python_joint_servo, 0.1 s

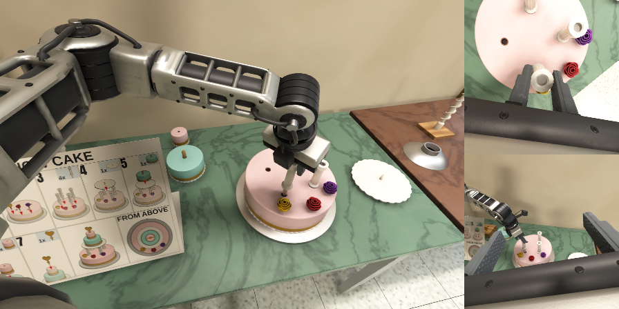R joints 5 56 75 135 -59 87 -7, 259 -308 556, 76 63 -16, 65 -73 22, 110. L joints 89 19 -98 102 -111 72 63, 458 -7 212, 31 -14 -94, -40 -91 0, 27. Torso joints 462. Base. Head 18 46. Camera 116 25 575, 66 21 -72, 31 -95 0
right.servo_j([0.086, 0.979, 1.307, 2.360, -1.033, 1.518, -0.127])
right.gripper.move(0.110)
left.servo_j([1.554, 0.339, -1.708, 1.781, -1.930, 1.262, 1.099])
left.gripper.move(0.027)
torso.move(0.462)
base.move(0.000, 0.000, 0.000)
head.move(0.315, 0.806)

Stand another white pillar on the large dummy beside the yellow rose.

left.servo_j([1.524, 0.335, -1.727, 1.772, -1.967, 1.240, 1.107])
left.gripper.move(0.018)
head.move(0.313, 0.805)
